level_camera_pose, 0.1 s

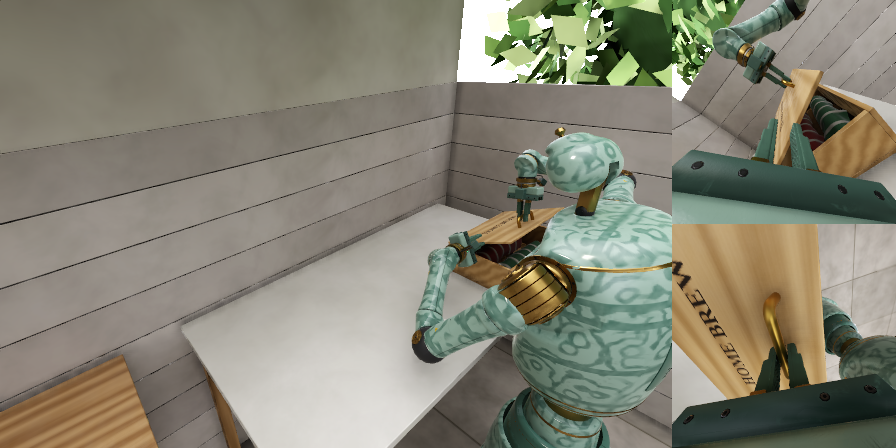R 680 599 1197, -4 97 -24, 60 -17 -78, 12. L 472 615 1071, 79 2 61, 29 87 -40, 19. Base. Camera 827, -2 44 90, 100 5 0
R670650549496597476560483422012 L618654518579502561529587460019 B500500500

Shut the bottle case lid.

R671655548494598479559487421000
